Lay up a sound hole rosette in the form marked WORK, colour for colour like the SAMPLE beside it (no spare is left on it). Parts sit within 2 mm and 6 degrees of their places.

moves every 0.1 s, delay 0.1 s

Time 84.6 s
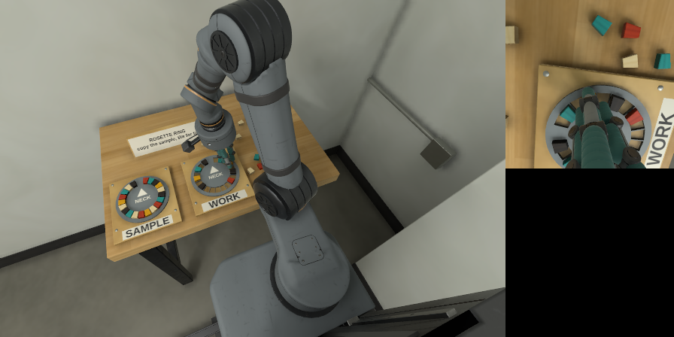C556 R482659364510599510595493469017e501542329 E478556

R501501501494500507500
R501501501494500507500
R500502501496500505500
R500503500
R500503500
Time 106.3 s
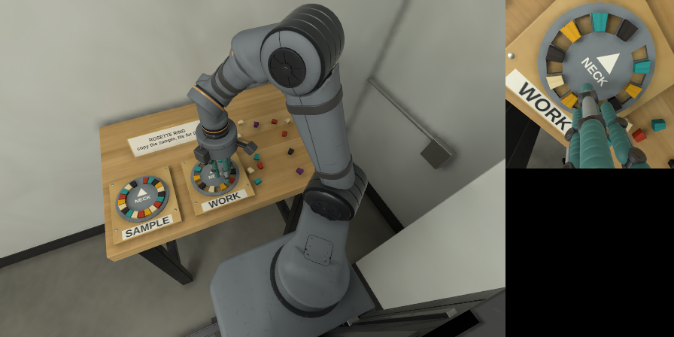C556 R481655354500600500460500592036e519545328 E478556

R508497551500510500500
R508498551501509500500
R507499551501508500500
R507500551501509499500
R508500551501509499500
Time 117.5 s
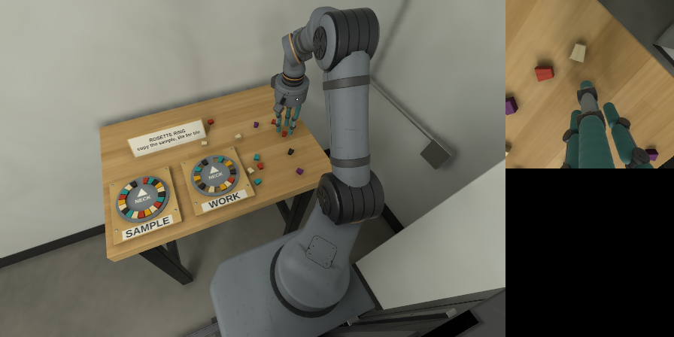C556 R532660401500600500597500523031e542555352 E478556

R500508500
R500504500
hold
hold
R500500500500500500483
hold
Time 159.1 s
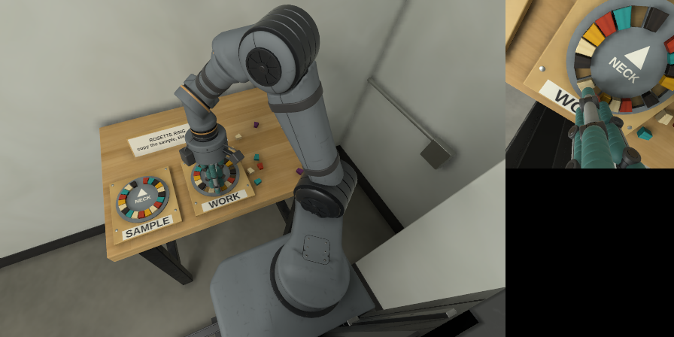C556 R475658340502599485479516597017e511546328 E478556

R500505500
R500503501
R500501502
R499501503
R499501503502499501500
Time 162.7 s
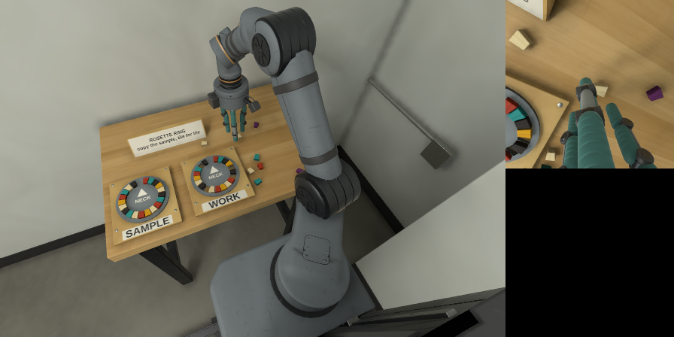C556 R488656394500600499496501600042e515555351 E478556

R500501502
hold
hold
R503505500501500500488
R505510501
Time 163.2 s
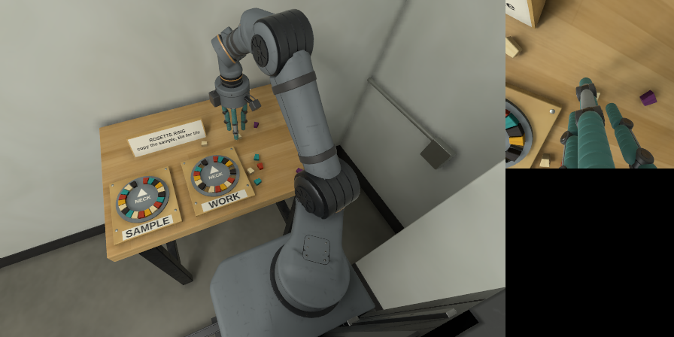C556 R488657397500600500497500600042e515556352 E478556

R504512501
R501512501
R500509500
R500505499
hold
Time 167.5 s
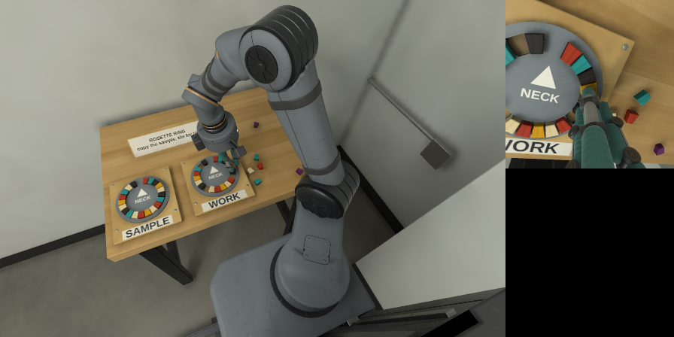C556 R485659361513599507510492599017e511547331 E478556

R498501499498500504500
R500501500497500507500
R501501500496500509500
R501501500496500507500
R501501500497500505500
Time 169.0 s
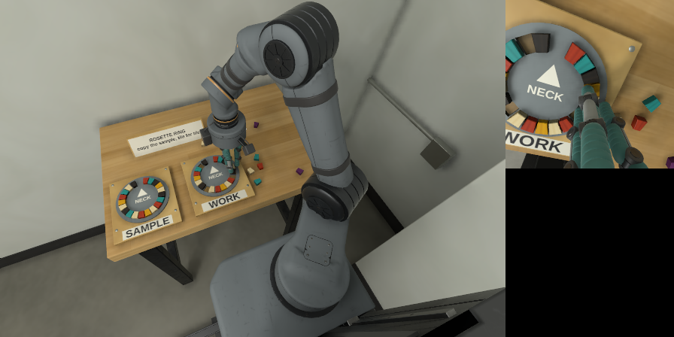C556 R485659361499600500510500599022e518546332 E478556

R500494500
R499488501500498500500
R497483503500496500520
R491475509500491500500
R484470516500487500500
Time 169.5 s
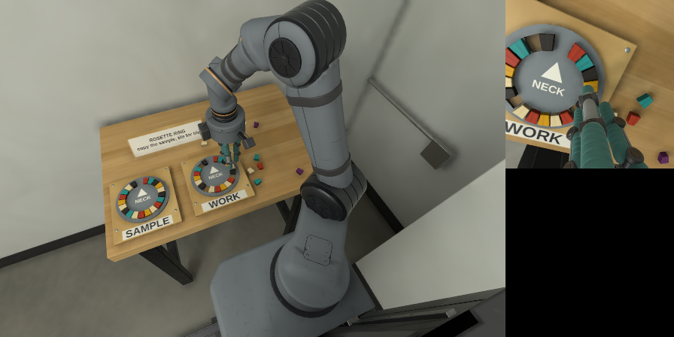C556 R483651363499600500503500600029e520544330 E478556

R479474522500485499500
R475483525500484499500
R473491527500484499500
R472496528500484500500
R472501528500484500500
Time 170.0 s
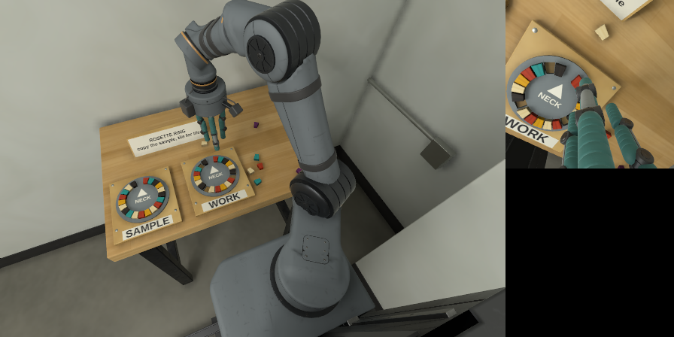C556 R472642374500600499477500597042e513546335 E478556

R473505527501484500500
R476510524501484500500
R481512520501486500500
R488511513501489501500
R494509506501493501500
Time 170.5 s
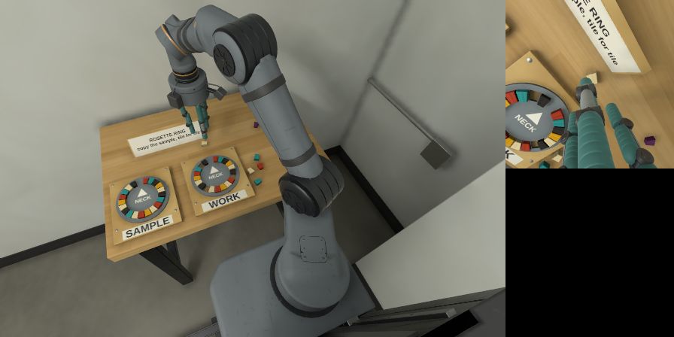C556 R459647387501600499448501586042e498557347 E478556

R498505502
R499501500501499500500
R500500500
hold
R501504501500500500488
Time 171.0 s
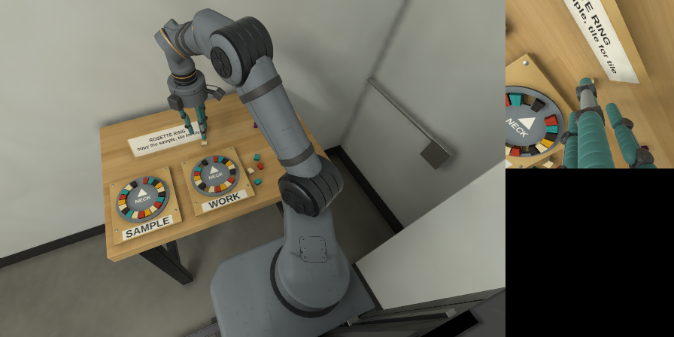C556 R458648388500600500446500584042e497557347 E478556

R501522502
R501539503
R501534502
R500519500
R500509499
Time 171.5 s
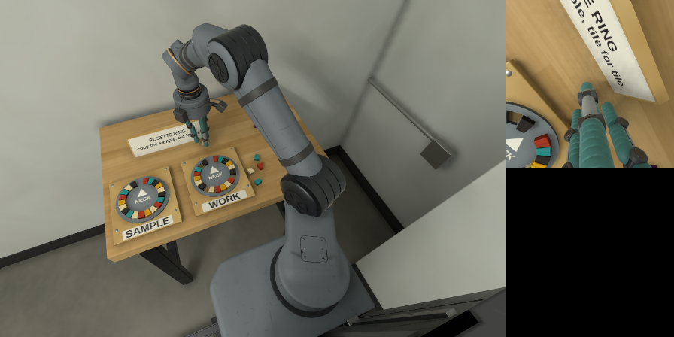C556 R459661389501600500446501584030e495562350 E478556

R500504500
hold
hold
R500500500500500501483
hold
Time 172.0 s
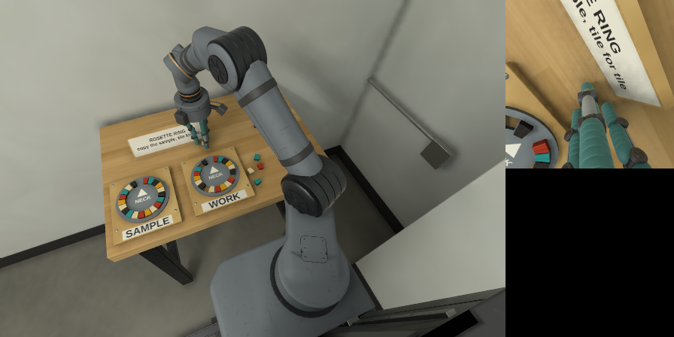C556 R459663389500600500446500584030e495563351 E478556

R501500500500500500500
hold
hold
hold
R500500500500500500494
hold
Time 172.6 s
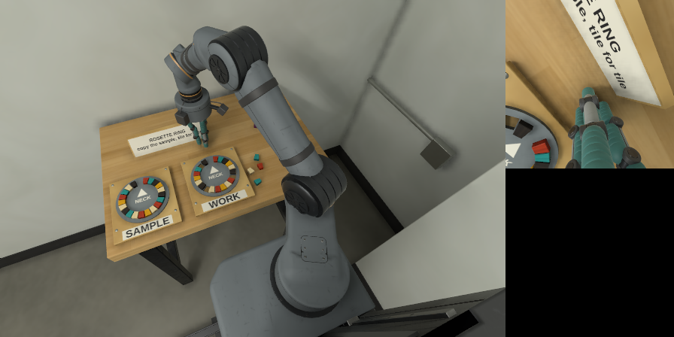C556 R459663389500600500446500584017e495563351 E478556

hold
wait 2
R500495500
R500489500
R500484499500502500500
R500481498500504501500
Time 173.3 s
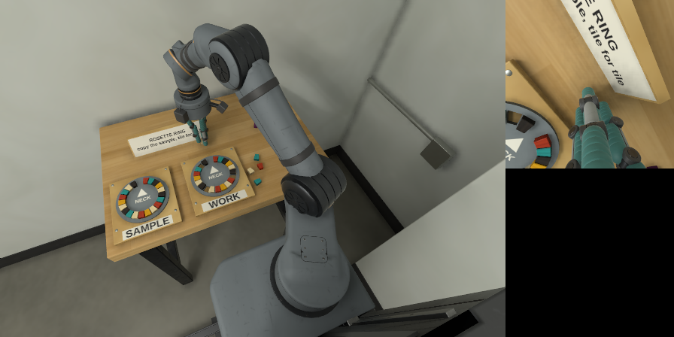C556 R459659389500600500447500585017e496561350 E478556

R500472493501508502500
R500465486501512502500
R501468479501514503500
R500478475501515503500
R500488474501516503500e516488479
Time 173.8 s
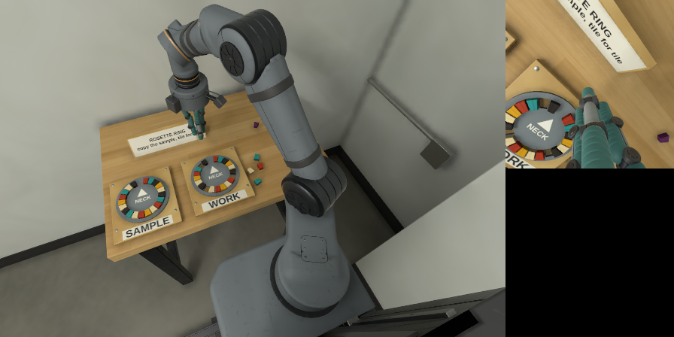C556 R459644382495600503464495593017e502552342 E478556

R500496473500516504500
R501503473500516505500
R501510475500516505500
R500519478500515504500
R500525482499514504500
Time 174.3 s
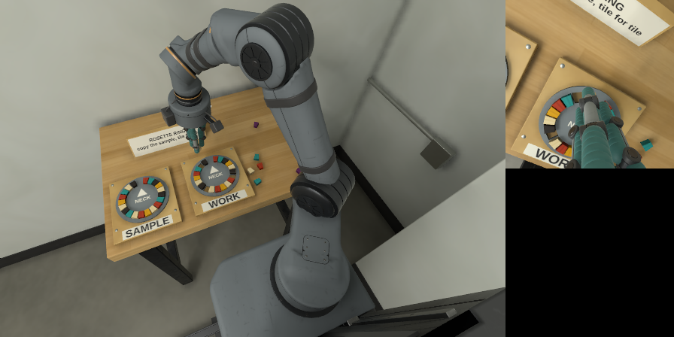C556 R459645368489599508495492600017e510546332 E478556

R500523488499510503500
R501517495500506502500
R500509499
R500503499
hold
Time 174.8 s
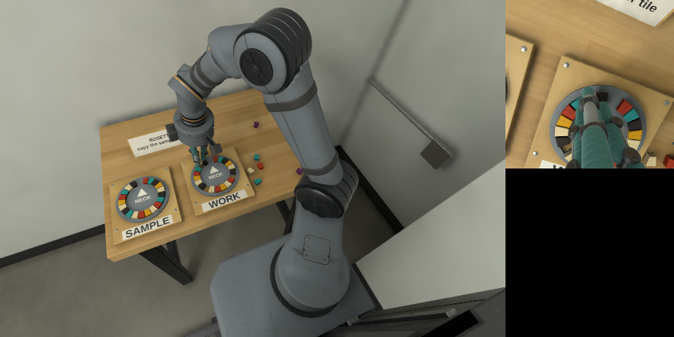C556 R459655363486599509509492599017e509547330 E478556

R500500500
hold
R500504500500499500500
R500508499500498499500
R500509499
R499508500
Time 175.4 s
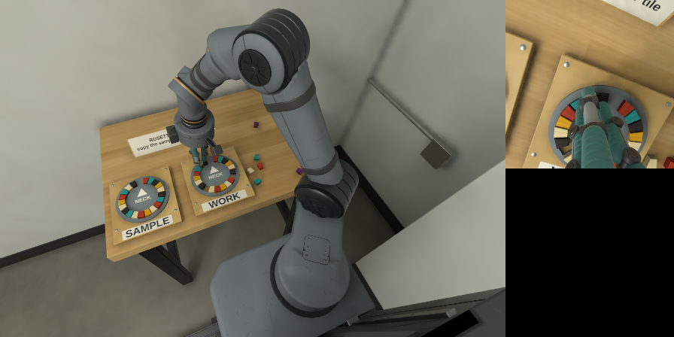C556 R459656363486599509507492599017e508548331 E478556

R500505500
hold
R502501499
R503501498
R503500498499500498500
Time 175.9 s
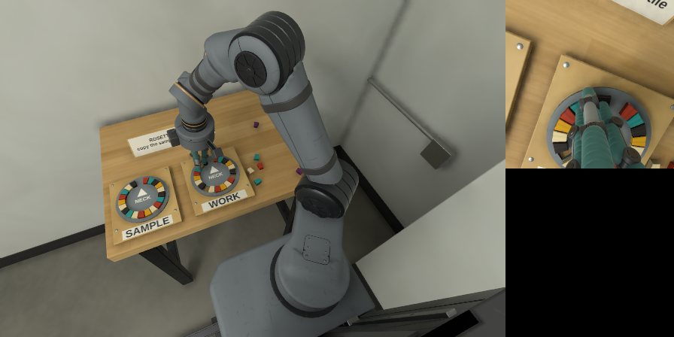C556 R459659363487599509507492599017e507549331 E478556

R502501499497500496500
R500501500496500494500
R499501501495500493500
R499501501496500493500
R499501500497500495500
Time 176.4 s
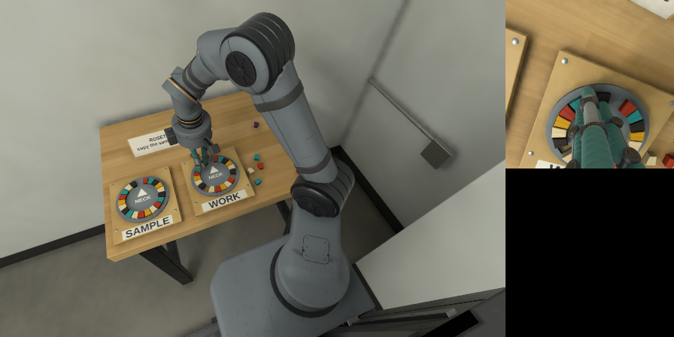C556 R460659363496600502506499600017e501551335 E478556

hold
R500500500
hold
hold
R500500500500500500510
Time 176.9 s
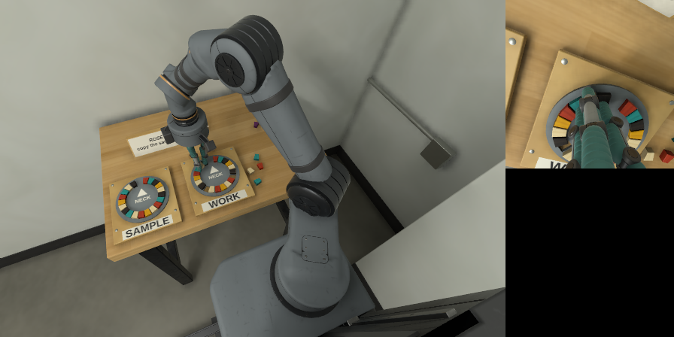C556 R459659363499600500506500600017e500552335 E478556

R500500500500500500505
hold
hold
hold
hold
R500497500
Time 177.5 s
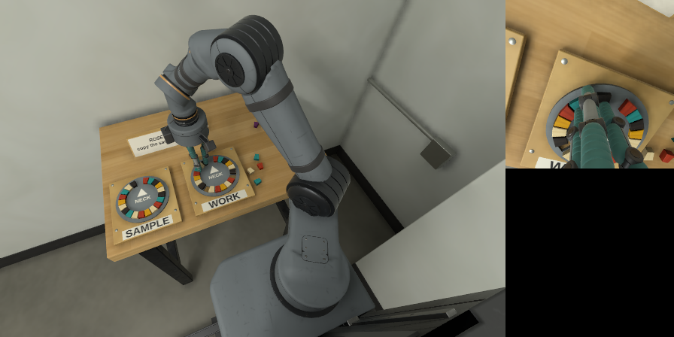C556 R460659363499600500506500600022e500552335 E478556

R500495501500501500500
R501495501500506500500
R504496501500512500520
R510496502500521499500
R517495504500528499500
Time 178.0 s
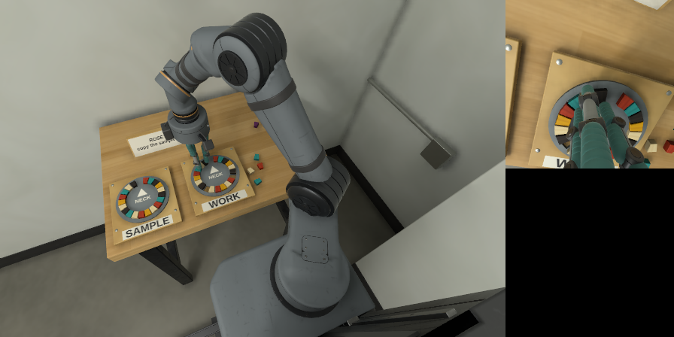C556 R461657363499600500519500598026e501551335 E478556

R522495506500531500500
R525496507500532500500
R527497507500532500500
R528498507500532500500
R530499507500532500500
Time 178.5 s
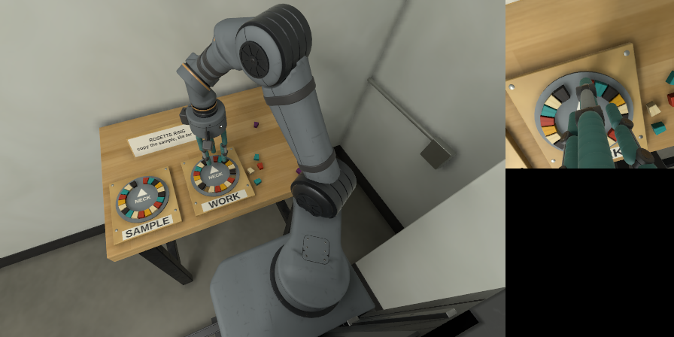C556 R474655366499600500571500570042e510548335 E478556

R530499507500532499500
R530499508500532499500
R530500508500532500500
R529501508500532500500
R529501508500532499500
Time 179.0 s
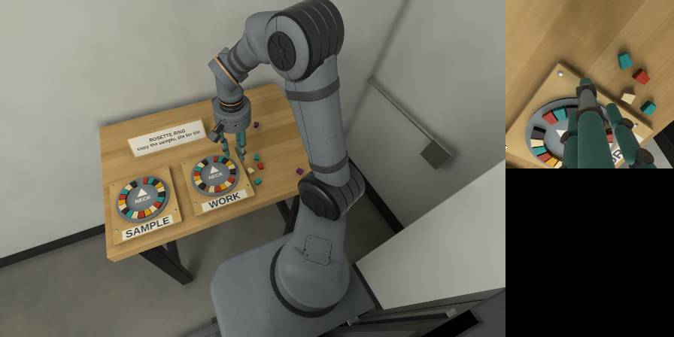C556 R492655371499600500600501509042e522545335 E478556

R527502507500531499500
R525502506500531500500
R522503505500531500500
R518504505500529499500e511502502
R510504503500522499500
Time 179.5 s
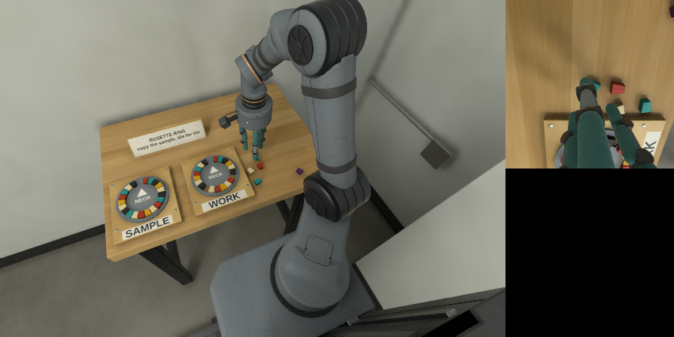C556 R505656374500600500588500452042e529545336 E478556

R505502501500514500500
R501501500500507500500
hold
hold
hold
R499505498500499500486
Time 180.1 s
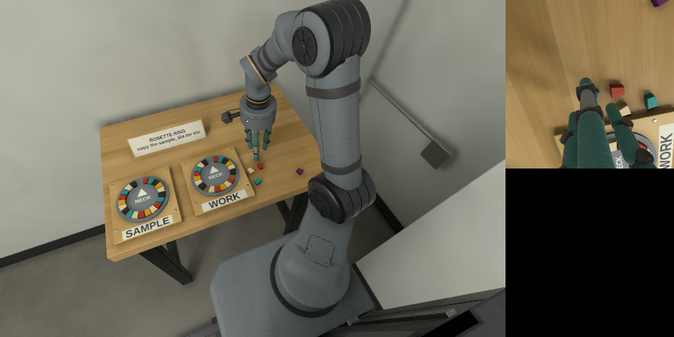C556 R506657375500600500580500440042e530545336 E478556

R498511496
R499513497
R500512499
R500508500
R500504500
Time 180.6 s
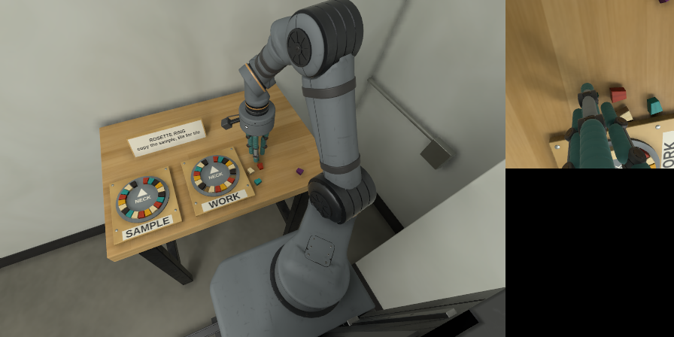C556 R506662373500600499581500441028e528547338 E478556

hold
hold
R500500500
R500500500500500500485
hold
hold
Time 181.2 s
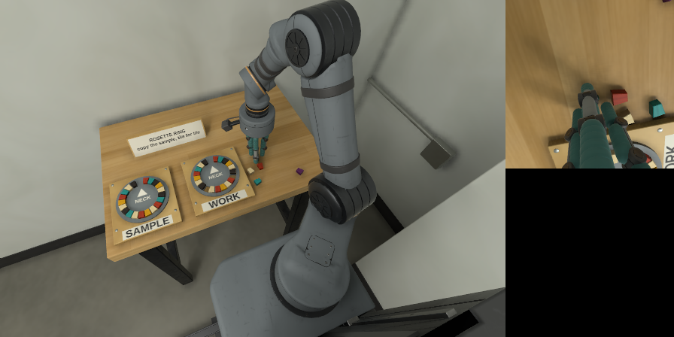C556 R506663373500600500581500441026e528547339 E478556

hold
hold
hold
R500500500500500500494
hold
hold
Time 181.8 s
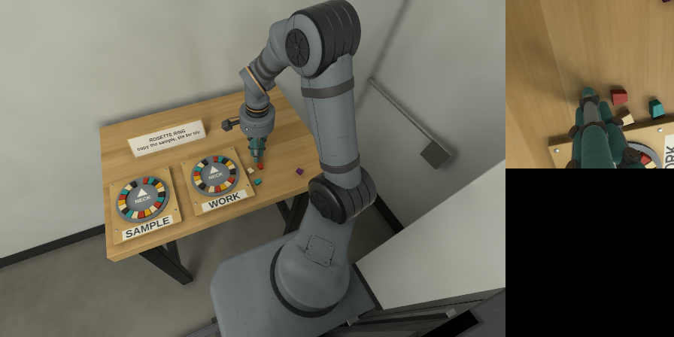C556 R506663373500600500581500441017e528547339 E478556

hold
hold
R500495500
R500490500
R499487499500495499500
R497487497500487499500
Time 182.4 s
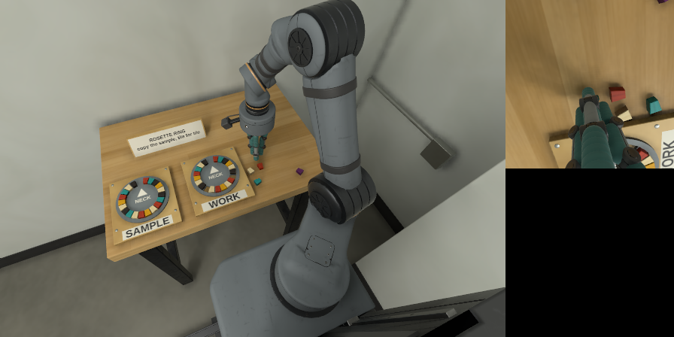C556 R506660373500600500581500442017e528546337 E478556

R492487492499477498500
R488486486499469497500
R485489483498466496500
R483493480497466496500
R482496480497466497500
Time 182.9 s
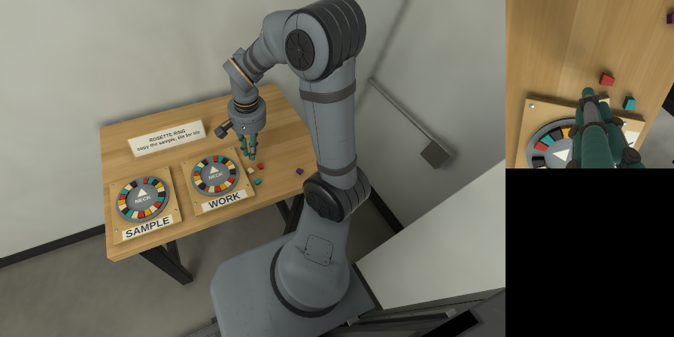C556 R499653366506600499600494496017e525543331 E478556

R482498479496466497500
R482500479496465497500
R483502481496466497500
R485503482495467497500
R488505485494469498500
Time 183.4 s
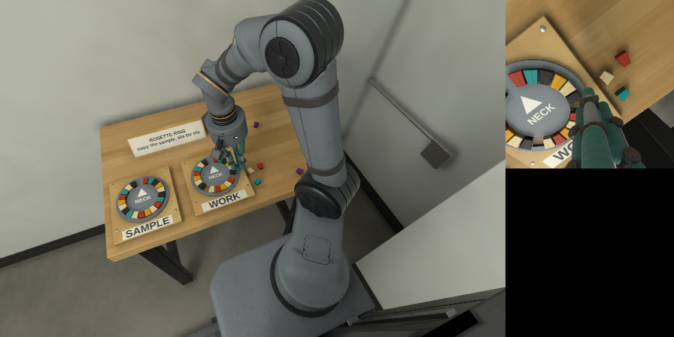C556 R489653355513599498581491559017e517543328 E478556

R492505491496476498500
R496504496497485499500
R499502499499493500500
hold
R500500500500500500500
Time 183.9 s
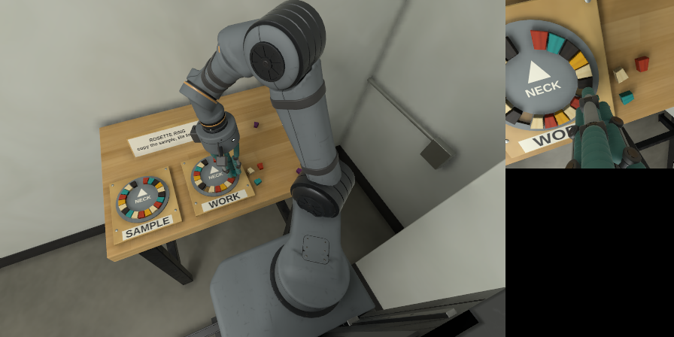C556 R487655352515599498563492578017e513544328 E478556

hold
hold
R500504500
R500508500
R500509500
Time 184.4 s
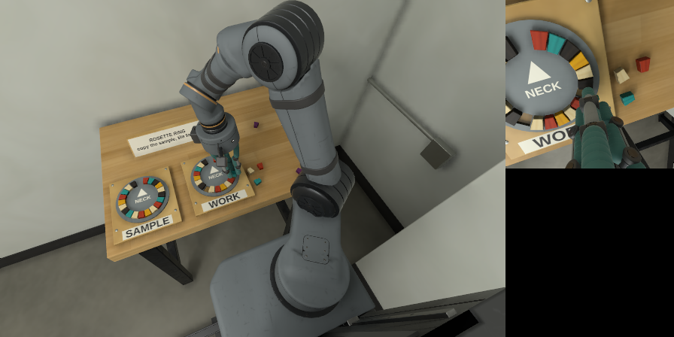C556 R487657352515599498563492578017e512545329 E478556

R500508500
R500505500
R499502500
R498501500
R497501501500500501500
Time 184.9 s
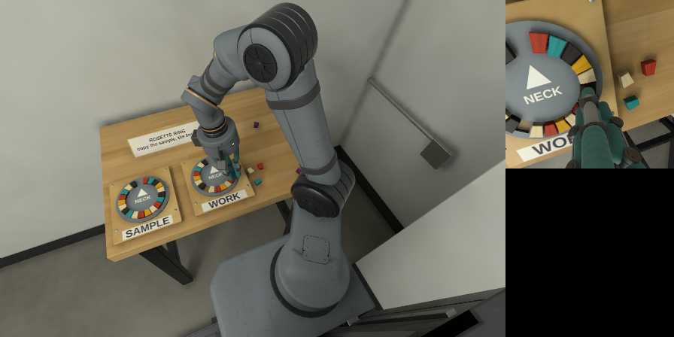C556 R487659352515599498563492578017e511546330 E478556

R497501501501500503500
R498501501501500504500
R500501500501500507500
R501501500501500509500
R501501500501500508500
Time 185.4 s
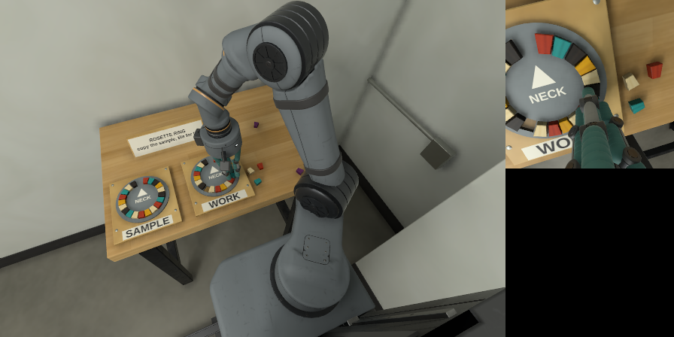C556 R486659352504600500563497577017e516544328 E478556

R501501500501500505500
hold
R500501500500500501500
hold
hold
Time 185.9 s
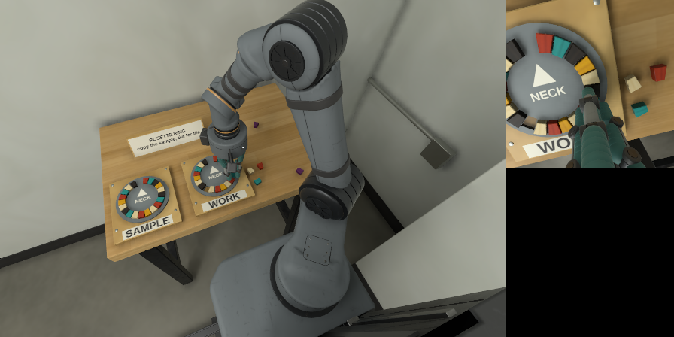C556 R486660352499600501563500577017e519543327 E478556

R500500500500500500510
R500500500500500500504
hold
hold
hold
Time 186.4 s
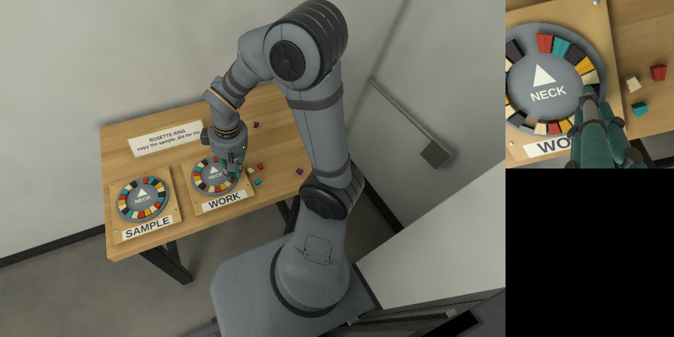C556 R486659352499600501563500577021e520543327 E478556

hold
R500498499
R500495499500499500500
R503494499500494500500
R508494499500487500521
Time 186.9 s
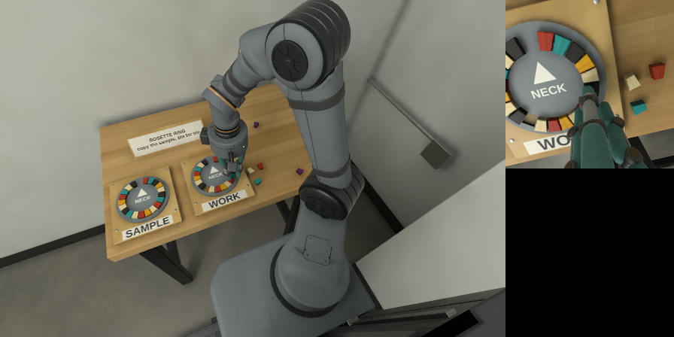C556 R487658352499600501562500579021e520543327 E478556

R521494496500478499500
R532495494500470499500
R536497493499467500500
R534501494499469499500
R522503496500477499500
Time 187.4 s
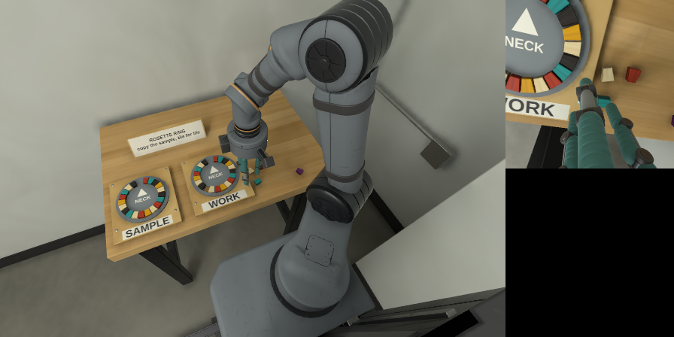C556 R502656349500600500512500599042e533540321 E478556

R510504498500485499500
R503502499499492499500
R501501500
R500500500500500500500
R500500500
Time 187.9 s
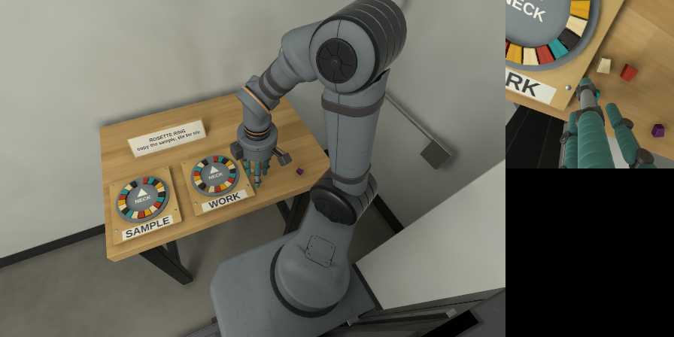C556 R505657348500600500497500600042e534540321 E478556

hold
R501501501500501500486
R504503503
R508506504500500500500
R508509504
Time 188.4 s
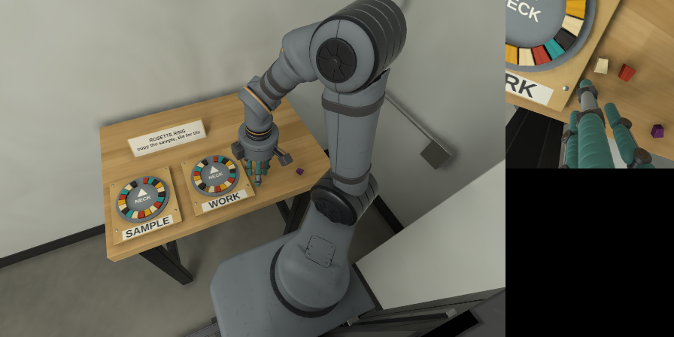C556 R507658350500600500498500600031e534540322 E478556

R505511503
R502511501
R501511500e498506505
R500507500e499506503
R500504500e500504501
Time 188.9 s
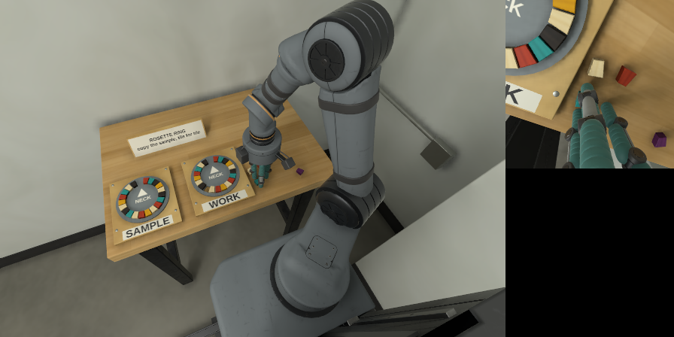C556 R509664350500600500498500600028e533542325 E478556

hold
hold
hold
R500500500500500500472
hold
hold
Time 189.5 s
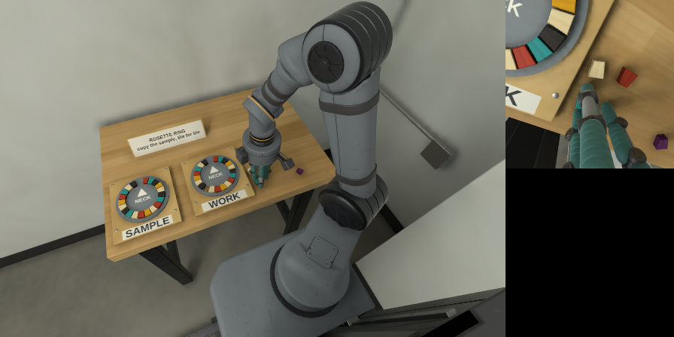C556 R508664350500600500498500600028e533543325 E478556

hold
hold
hold
hold
hold
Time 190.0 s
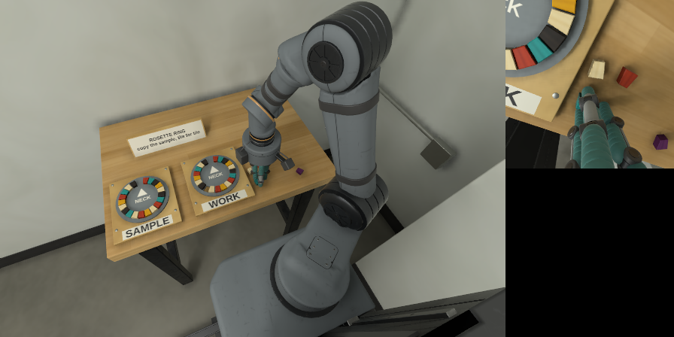C556 R508664350500600500498500600019e533543325 E478556

R501499500
R502498500
R504498501
R505499502
R504501502
R502502501
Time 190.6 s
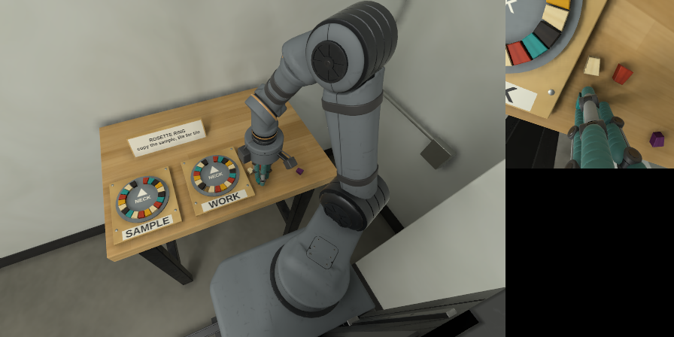C556 R510664351500600500498500600019e534543325 E478556

hold
hold
hold
R500500500500500500512
hold
hold
